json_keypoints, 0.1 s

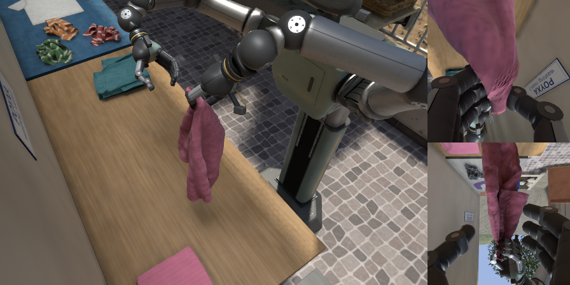R 577 -162 1305, 2 88 -47, -100 -2 -8, 59, tips 0 -39 144, 23 38 146, 0 38 146, -23 37 146. L 573 37 1379, 37 -52 -77, 93 19 32, 1, tips 0 7 142, 23 -12 147, 0 -12 146, -23 -12 147. Base. Camera 842 546 1898, -34 -54 -77, -84 55 -1
{"right": {"points": [573.7, -268.3, 1361.1, 616.1, -161.7, 1308.1, 537.1, -162.9, 1301.8], "thumb": [0.0, -39.4, 144.3], "index": [23.0, 37.8, 146.3], "middle": [0.0, 37.6, 146.3], "ring": [-23.0, 37.5, 146.4]}, "left": {"points": [528.1, 99.4, 1471.1, 582.6, 39.2, 1382.1, 562.8, 35.1, 1375.3], "thumb": [0.0, 7.2, 142.5], "index": [23.0, -12.0, 146.6], "middle": [0.0, -11.8, 145.9], "ring": [-23.0, -11.6, 146.9]}, "base": [0.0, 0.0, 0.000]}

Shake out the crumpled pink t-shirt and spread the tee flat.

{"right": {"points": [574.8, -264.4, 1361.2, 615.4, -157.8, 1308.1, 540.0, -159.0, 1302.0], "thumb": [0.0, -36.4, 144.3], "index": [23.0, 34.8, 146.3], "middle": [0.0, 34.6, 146.3], "ring": [-23.0, 34.5, 146.4]}, "left": {"points": [528.0, 99.4, 1471.2, 581.9, 39.1, 1382.0, 563.4, 35.2, 1375.6], "thumb": [0.0, -3.3, 136.6], "index": [23.0, -10.8, 146.4], "middle": [0.0, 2.9, 139.3], "ring": [-23.0, -11.7, 147.0]}}
